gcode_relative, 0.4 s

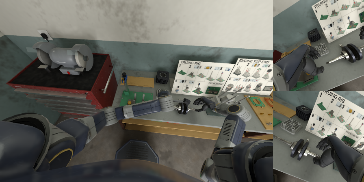R 436 -401 109, 1 26 -97, 100 -3 0, 38, tips 15 21 124, 21 73 125, 4 74 125, -12 74 121, -28 76 109. L 432 -171 148, 2 -22 -97, -100 0 -2, 38, tips 15 -21 125, 21 -73 125, 4 -73 125, -12 -74 122, -28 -76 109. Base. Camera 104 6 730, 56 6 -82, 11 -99 0

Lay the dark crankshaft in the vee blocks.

T1 G91 G1 X-0.1 Y-0.3 Z-0.1 A0.0 B0.0 C0.0 S37.5
T2 G91 G1 X7.6 Y-45.2 Z-31.0 A-1.3 B1.1 C-1.3 S37.4
